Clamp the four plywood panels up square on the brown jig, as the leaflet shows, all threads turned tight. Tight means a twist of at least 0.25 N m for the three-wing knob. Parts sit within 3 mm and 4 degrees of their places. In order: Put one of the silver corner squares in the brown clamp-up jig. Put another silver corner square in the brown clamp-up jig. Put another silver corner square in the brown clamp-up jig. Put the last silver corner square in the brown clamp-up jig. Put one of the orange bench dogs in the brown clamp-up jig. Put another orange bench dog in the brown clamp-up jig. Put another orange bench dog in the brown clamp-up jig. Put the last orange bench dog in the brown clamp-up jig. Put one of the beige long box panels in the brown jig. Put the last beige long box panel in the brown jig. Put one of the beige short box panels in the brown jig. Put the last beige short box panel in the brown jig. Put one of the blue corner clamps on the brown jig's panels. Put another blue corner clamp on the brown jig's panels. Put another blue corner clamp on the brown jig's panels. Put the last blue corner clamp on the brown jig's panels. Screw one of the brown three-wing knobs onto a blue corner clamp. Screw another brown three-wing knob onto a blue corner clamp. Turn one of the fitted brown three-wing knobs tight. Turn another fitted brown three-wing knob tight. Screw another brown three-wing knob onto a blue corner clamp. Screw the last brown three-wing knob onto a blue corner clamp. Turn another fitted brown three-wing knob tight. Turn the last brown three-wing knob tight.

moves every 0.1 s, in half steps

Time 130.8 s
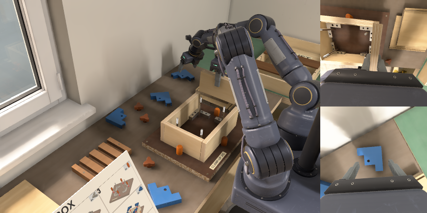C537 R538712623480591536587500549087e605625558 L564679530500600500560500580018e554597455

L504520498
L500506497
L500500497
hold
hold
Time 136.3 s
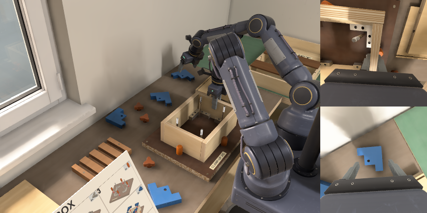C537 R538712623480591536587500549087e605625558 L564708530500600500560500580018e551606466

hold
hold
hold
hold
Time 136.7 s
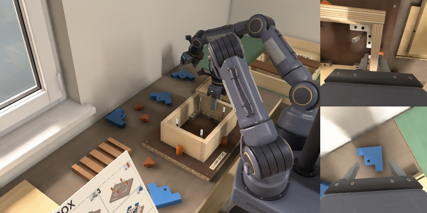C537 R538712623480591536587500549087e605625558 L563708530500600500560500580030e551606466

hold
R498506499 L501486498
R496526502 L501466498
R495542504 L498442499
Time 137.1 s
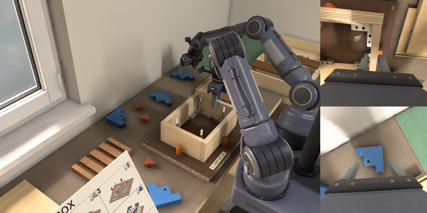C537 R537717623480591536587500549087e604627559 L563703530500600500560500580030e552605464

R495548504 L494420498
R496544505 L472424497503500502500
R498534503 L438450494505500506500
R497520500500500500467 L410478494506500509540
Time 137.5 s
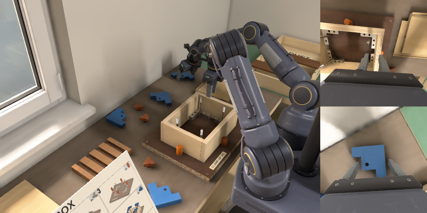C537 R536725625480591536587500549087e602633560 L556691530498600502560500580030e551600457

R498506499 L400498494506498509540
L402510495506498509540
L399514496507498510540
L399516496507498510540
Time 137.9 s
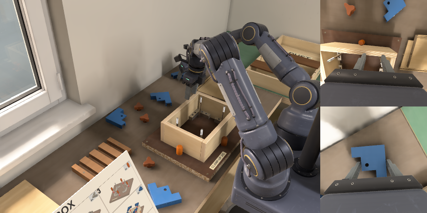C537 R536726625480591536587500549070e601634561 L531693530490599507559500581052e544601454

L402516495509500509540
L402516495509500509528
L399516496507498510500
R501486496 L401514497506498509500
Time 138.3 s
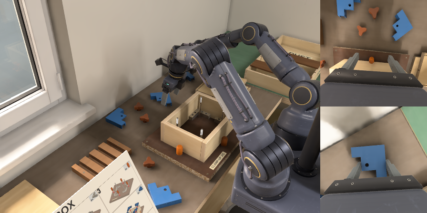C537 R536726625480591535587500549069e601634561 L509696529483598512558500581087e537605453

R501468491 L405514495506498509500
R504452474502498501500 L403514494507498510500
R507442446502494501500 L400516494507498510500e460534498
R510444425500490500500 L402516495507498510500
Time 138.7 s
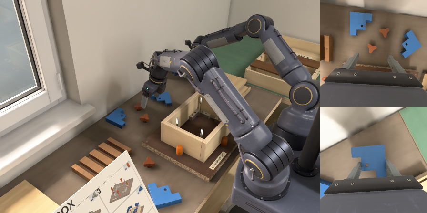C537 R537718619479591536586500551069e604624557 L490700529477596516557500582087e530611452

R511452417500488500500 L402514495507500510500
R514458413500490500500 L404516496507500510500
R513458408498488499500 L402522495507498510500
R513458408498488499500 L412528495506498509500
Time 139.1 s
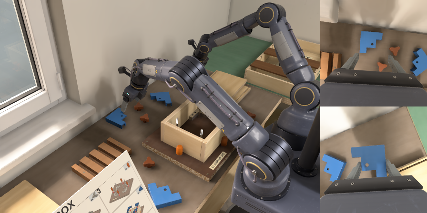C537 R540707598475591533580500560069e610609548 L465705528469593521556500583087e522619453

R513460411500488500500 L428532497507500508500
R513460411500488500500 L452534497505500506500
R512460409500488500500e530462465 L477530498
R513460411500490500500 L493520500
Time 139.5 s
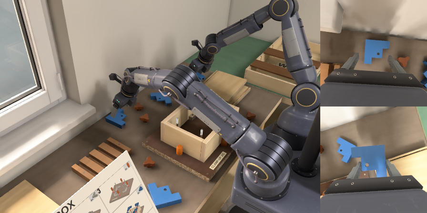C537 R543699578472591531575500567069e617599539 L456712528466591523556500583087e517628454

R514460409498490499500
R512460409498488499500
R513462411500488500500
R513462411500488500500
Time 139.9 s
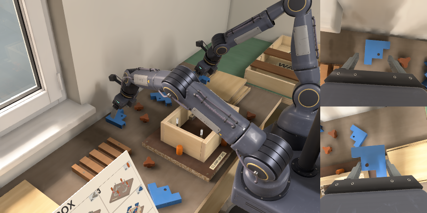C537 R546690558470591528569500573069e625591530 L456713528466591523556500583087e517628454

R512462409500488500500
R513466408500488500500
R513478408500488500500
R511502424500490500500
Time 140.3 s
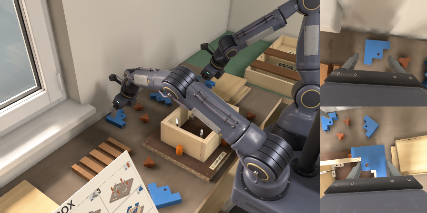C537 R548685538467591526562500579069e632587524 L456713528466591523556500583087e517628454

R506534458500494500500
R504548481
R503538492
R501520498
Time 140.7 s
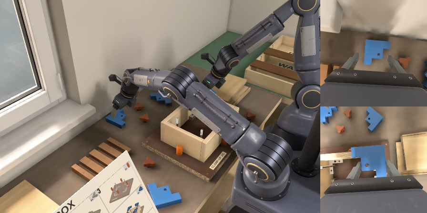C537 R549693534467591525560500580069e627587523 L456713528466591523556500583087e517629454

R503508500
R501500498
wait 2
R500500500
R500504500
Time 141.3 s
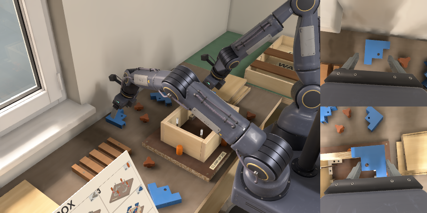C537 R549694535467591525560500580069e626588523 L456713528466591523556500583087e517628454

R500506500500498500500
R502508501
R503508500
R501508498
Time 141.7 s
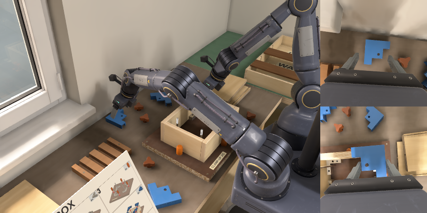C537 R548696535467591524560500580069e624588523 L456713528466591523556500583087e517628454

R501506498
R501506498
R501508498
R501508498
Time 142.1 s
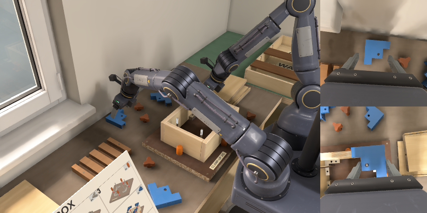C537 R548698535467591524560500580069e622588523 L456713528466591523556500583087e517628454

R501508498
R501508498
R501506498
hold
hold
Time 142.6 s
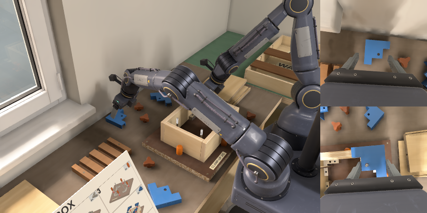C537 R548700535467591524560500580069e621589523 L456713528466591523556500583087e517628454

R501498498
hold
L501498498
hold
R501498498500500500512
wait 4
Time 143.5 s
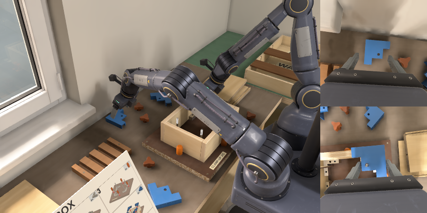C537 R548700535467591524560500580073e621589523 L456713528466591523556500583087e517629454

hold
R503492500 L500506500
R501476498 L498522503
R497456500500492500500 L495540504
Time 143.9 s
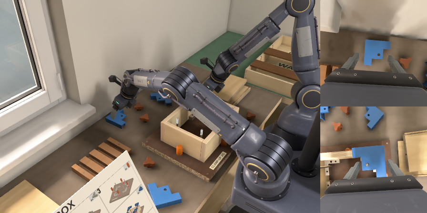C537 R548697535467591524560500580081e623588523 L456715528466591523556500583087e517630455

R485434507496478495500 L494548505500498500500
R475432514494460491506 L494548505
R466456520492444487500 L496536505
R460480525495432484500 L499524502500500500467
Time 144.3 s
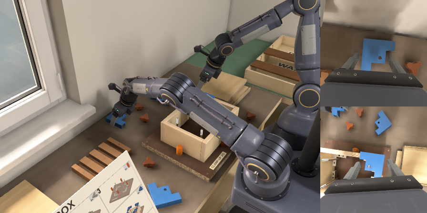C537 R544686537467593515541500591081e629590529 L454724529466591523556500583087e515638458

R456498530497426480500 L499510502
R455510531500424480500
R458516531503424480500 L501498498
R458520534504422481500
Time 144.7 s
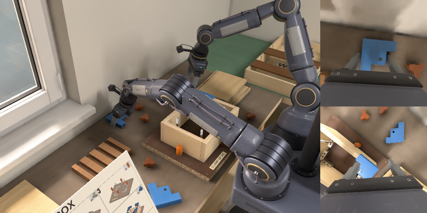C537 R534686544479598497487500599087e617600541 L454727530466591523556500583078e515639459

R456522537509422481500
R455522539512422484500
R456520537513422485500
R455522539517422487500 L501494498
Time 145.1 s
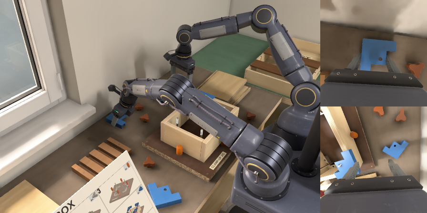C537 R523692553498600497428501569087e600614546 L454727530466591523556500583069e515639459

R452526542518422489500 L502476497
R452530542520424493500 L508454496
R452540542521424495500 L521436488
R452548539521428498500 L537426477500502500500
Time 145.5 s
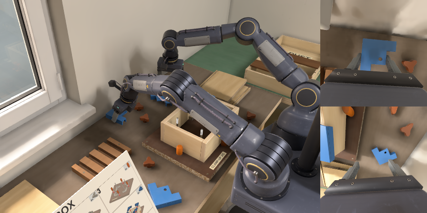C537 R512699563503599511402501518087e587626544 L456718529466591523556500583069e517632456

R463556530517444500500 L552430466
R475556521512462501500 L565440458
R487542511506480502500 L569452456500502500500
R495528504 L571456453
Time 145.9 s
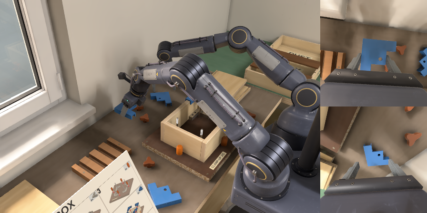C537 R506711568499598520401501487087e582633544 L469705520466591524557499582069e524613447

R500512500 L573460451
R503502500 L574460453498502499500
L574460453e537450453
L575460451500502500500e539452449
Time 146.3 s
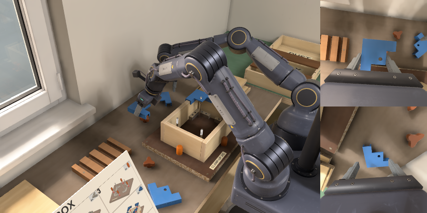C537 R506713568498598520401501487087e582634545 L485697510467591524558500582069e533600437

Re501508506 L574462453e543456452
L577460452e545460449
L577460452497502500500
L574466453
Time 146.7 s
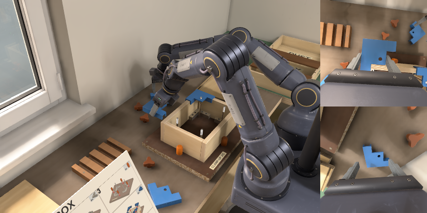C537 R506713568498598520401501487087e582635545 L501688500467591524559500581069e544590425

L575474451500502500500
L570490455
L547520470
L521546488
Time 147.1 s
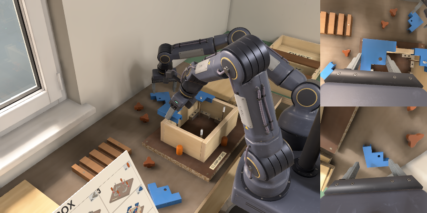C537 R506712568498598520401501487087e582635545 L515687491467591525560500580069e551586416

L507544498
L504528498
L504512498
hold
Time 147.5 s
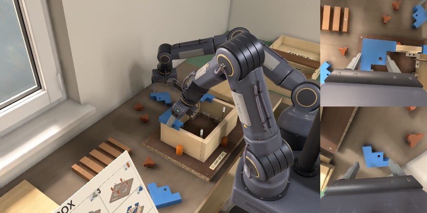C537 R506713568498598520401501487087e582635545 L515695490467591524560500580069e550587421

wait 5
R503498500 L501498498
hold
hold
hold
L503500500
L502506501
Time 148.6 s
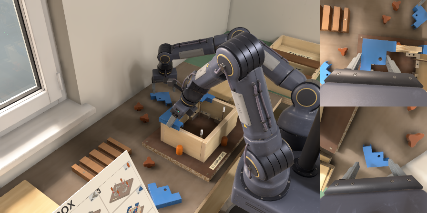C537 R506713568498598520401501487087e582635545 L515695490467591524560500580069e550587421

L502510501500502500500
L502510501
L502508501
L502508501
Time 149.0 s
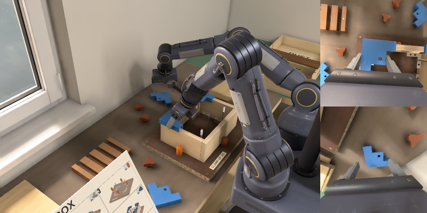C537 R506713568498598520401501487087e582635545 L515697491468591524560500580069e549587423

L501510498
L502510497
L504510498
L503510500
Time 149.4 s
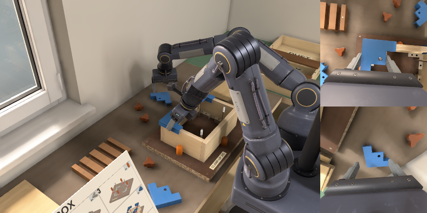C537 R506713568498598520401501487087e582635545 L515700491467591525560500580069e549588425

L501506498
hold
hold
L501498498
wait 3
L501500498500500500512
hold
